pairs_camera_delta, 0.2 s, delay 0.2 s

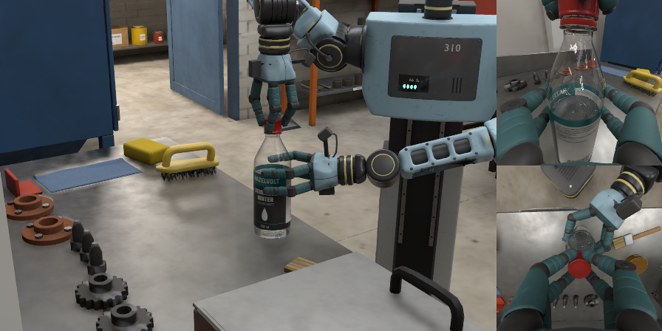R 49 -90 1318, 0 94 34, 50 30 -81, 5, tips 19 -10 132, 19 12 129, -19 14 135, -19 -14 130. L 49 16 1357, -98 4 20, 17 -35 92, 63, tips 19 35 130, 19 -44 131, -19 -45 132, -19 34 131. Camera 1497, 0 -94 -35

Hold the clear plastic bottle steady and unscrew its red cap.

R: position x=+0 y=+0 z=+1 rotation rx=+0.4 ry=-3.9 rz=-1.7 grip=-5 thumb thumb_x=-1 thumb_y=+10 thumb_z=-4 index index_x=-2 index_y=-14 index_z=-6 middle middle_x=+0 middle_y=-13 middle_z=-4 ring ring_x=+2 ring_y=+16 ring_z=-7 | L: position x=+0 y=+0 z=+0 rotation rx=+0.1 ry=+0.1 rz=+0.0 grip=-15 thumb thumb_x=+0 thumb_y=-33 thumb_z=-10 index index_x=+0 index_y=+55 index_z=-20 middle middle_x=+0 middle_y=+56 middle_z=-19 ring ring_x=+0 ring_y=-50 ring_z=-24
